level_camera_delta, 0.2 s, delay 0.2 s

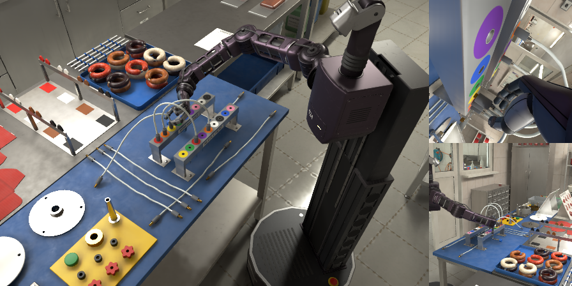R -159 930 987, -74 24 -63, 65 0 -76, 20, tips 12 23 104, 20 55 105, 5 56 105, -8 34 55, -18 32 50. Base. Camera 1077, 0 73 68, 100 0 0

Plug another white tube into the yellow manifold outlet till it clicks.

R500500500500500500486t500507500i500492500m500492500r500500501l500500500 B500500500
